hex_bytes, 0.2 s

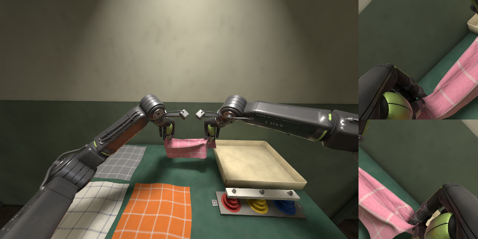R 134 325 457, -2 100 2, -17 -2 99, 0, tips 11 42 120, 21 48 125, 4 58 123, -12 49 122, -28 49 109. L -45 327 464, 1 100 0, -23 1 -97, 0, tips 16 -50 120, 23 -58 127, 4 -53 125, -12 -48 122, -28 -50 109. Base. Camera 1307, 0 44 90, 100 0 0

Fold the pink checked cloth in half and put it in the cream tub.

6E97407EA800800800FFF8008008008008008008008008008008008008008008009448497F0800800800FFF800800800800800800800800800800800800800800800800800800
